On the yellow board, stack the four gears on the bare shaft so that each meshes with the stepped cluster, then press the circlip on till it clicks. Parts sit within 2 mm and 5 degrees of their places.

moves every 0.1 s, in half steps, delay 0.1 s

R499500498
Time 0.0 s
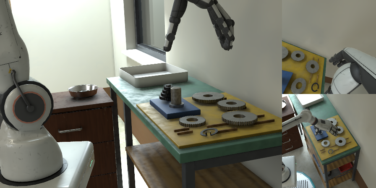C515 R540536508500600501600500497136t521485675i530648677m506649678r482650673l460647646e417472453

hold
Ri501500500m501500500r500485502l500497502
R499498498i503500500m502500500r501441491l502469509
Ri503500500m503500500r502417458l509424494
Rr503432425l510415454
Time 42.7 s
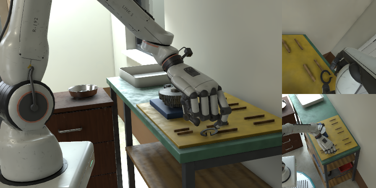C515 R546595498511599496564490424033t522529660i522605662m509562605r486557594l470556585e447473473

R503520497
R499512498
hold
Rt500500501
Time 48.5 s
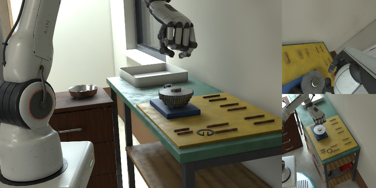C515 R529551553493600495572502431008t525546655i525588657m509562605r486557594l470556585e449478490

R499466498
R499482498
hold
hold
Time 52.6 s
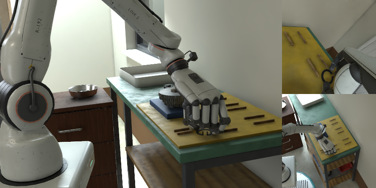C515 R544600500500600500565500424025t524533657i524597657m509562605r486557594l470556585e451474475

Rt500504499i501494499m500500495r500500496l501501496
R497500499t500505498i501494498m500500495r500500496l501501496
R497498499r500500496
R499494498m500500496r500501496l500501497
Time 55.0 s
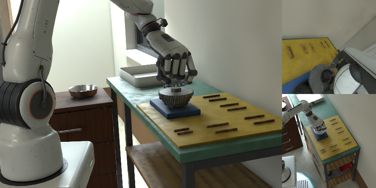C515 R528576552500600502572501431026t524533657i524597656m509564589r485561579l469560572e448477489

R501498497509500505500
R501498497517500508500t500506497i501495499
R501498497520498511500
R501500497518498512500
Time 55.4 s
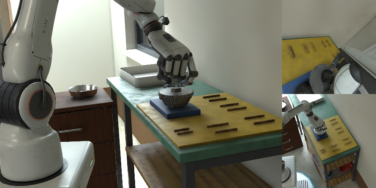C515 R529576553496600508572508431026t524533657i524597657m509564589r485561579l469560572e448477487

R501504497512500508500
R498508496
R499512494t499503499i500496499
R500512489t499501500i500497499m500499502r500500501l501499501
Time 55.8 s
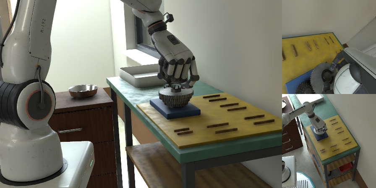C515 R529577553490598517572519433026t524533656i524597657m509564589r485561579l469560572e447476484

R499510492m500499504r500499503l501499502
R498506496m500499504r500499503l501499503
R499506498t501505497i501495499m500500503r500499503l501499503
R499506498m500500502
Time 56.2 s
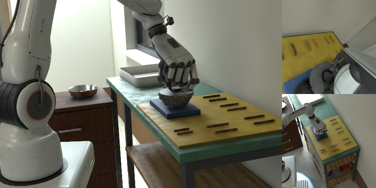C515 R529579552491598517572519433026t523533656i524596657m509563592r486560582l469558574e448476484

R499506498
Rm500500499r500501499l500500499
hold
Ri500495499r500500499
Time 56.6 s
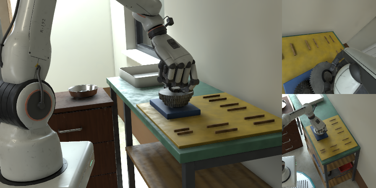C515 R529580552491598517572519433026t523532654i524596657m509563593r486560583l469558576e448476484

Rm500500501l501500501
R500504500r500499501
Ri501495498m500500502
Rt501505500r500500501
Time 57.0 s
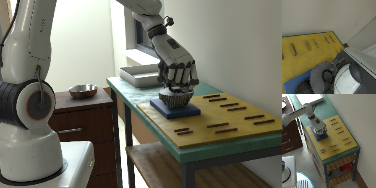C515 R529580552491598517572519433026t523532654i524596658m509563594r486559583l469558576e448476484

R497504499
R498504496
hold
hold
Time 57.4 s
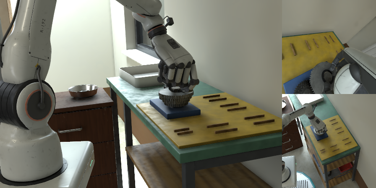C515 R529580552491598517572519433026t523532654i524596657m509563595r486559584l469558576e448476484

R501504497
hold
R502504499
R500504500
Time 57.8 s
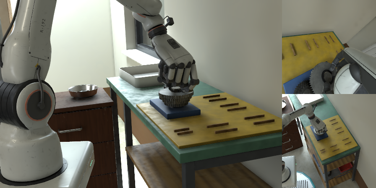C515 R529580552491598517572519433026t523532654i524596657m509563595r486559584l469558576e448476484

hold
R499504498
hold
hold
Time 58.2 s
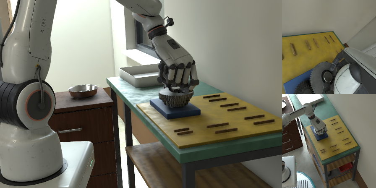C515 R529580552491598517572518433026t523532655i524595657m509563595r486559584l469558576e448476484

hold
R497500499
hold
R498502501
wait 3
R499502498
hold
hold
R498502501
hold
R496502502
hold
R496502502
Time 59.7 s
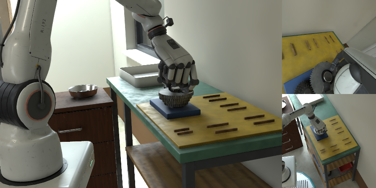C515 R528580552491598517572518433026t523533655i524596657m509563595r486559584l469558576e448476484

hold
R498502501
hold
R499502498
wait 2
R498500501t501502500i501497499
Rt499500500i500499500
R496498502t500499500i500501500
R496496502t500498500i500502500
R496494502t500497500i500502500
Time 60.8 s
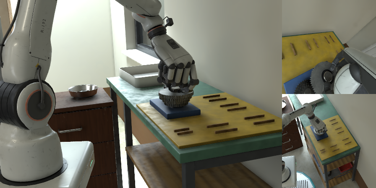C515 R528580552491598517572518433026t523533655i524597657m509563595r486559584l469558576e448476484

R497492499t499496502i499502500
R499494498497500497500t499497503i499504500
R500496500492498492500i499504502m500500502r500500502l500499501
R500498500487496490500t500501501m500499506r500498504l500499502
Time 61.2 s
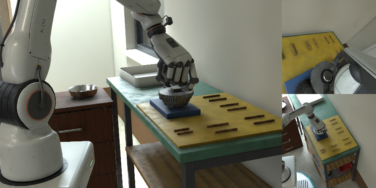C515 R528579553491598516572517433032t522529657i523601657m509563595r486559584l469558576e447476484

R499498498484496489500i500500501m500499507r500497505l500499502
R498500501486496488500m500499507r500498505l500500502
R498500501490498491500l501500502
R499500498494498496500m500500503r500500503l501500502
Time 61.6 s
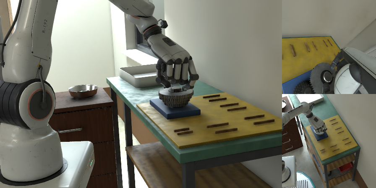C515 R528579552499600506575505434031t522530658i523603659m509562602r486556590l469557579e447477488

Rr500500503l500500502
R499498498500500500500r500501502l500500502
Rl500500502
Rt501503497i500497498l501499503
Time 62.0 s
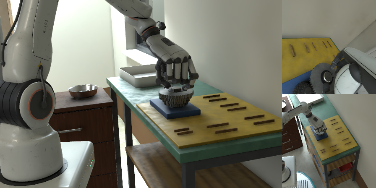C515 R529579552501600503575501434031t522530658i523603659m509562605r486557593l469556582e448477489

Rt502506497i501495498
Rt501505498
Ri501497499
Ri500496500
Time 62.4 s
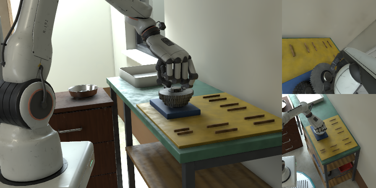C515 R529579552501600503575501434024t523535655i524598657m509562605r486557594l470556584e448477489

Ri500497500
Rt500502499i500498499
Rt501508497i501494497m500500497r500500497l500500498
R499500498t500501499i500498499m500501500r499500500l500500501
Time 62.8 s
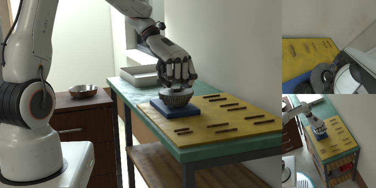C515 R529579552501600503575501434020t523537654i524595656m509562605r486557593l470556584e448477489

R498506496t501504499i501495499m500500498r500500498l500500499
R498512496t500498502i499503502m500500502r500500502l500500501
R499516498
R499518498
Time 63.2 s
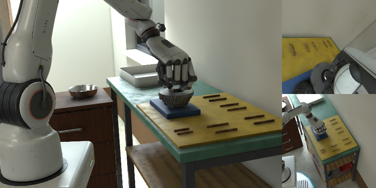C515 R529581552501600503575501434017t524539654i524592656m509562604r486557593l469556584e448477489

R499526498t500499501
R499534498i499504502
R499540498i499504503
R499544498t501498503i499504504
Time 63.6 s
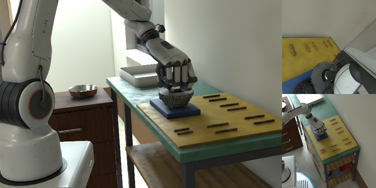C515 R529582552502600504575501434017t523539652i525593653m509562605r486557594l469556584e448477489

R499548498t501499503i499504504l501500500
R499550498t502504501i500499502m500500498r500500498l501500498
Rt502510500i501494501m500499495r500500496l501501496
Rt503515498i502488499r500500496
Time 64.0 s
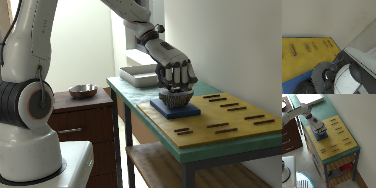C515 R529582553503600505575501434017t523539651i525594652m509562604r486557593l470556583e448477489

Rt503517497i502486498m500500495r500500496l501501496
Rt504517498m500500495r500500496l501501497
R498544496t503512499i501491499m500500497
R498532496t501504500i500497500m500500501r500500501l500500501
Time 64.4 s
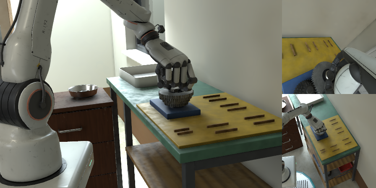C515 R529582553502600505575501434015t522540650i525592651m509561597r486557587l470557578e448478489

R500518496t500499500i500500501m500500504r500500503l500499502
R500508496t500498500i500501500
R498498496t500498501i500503501l500500501
R498492496t499497501
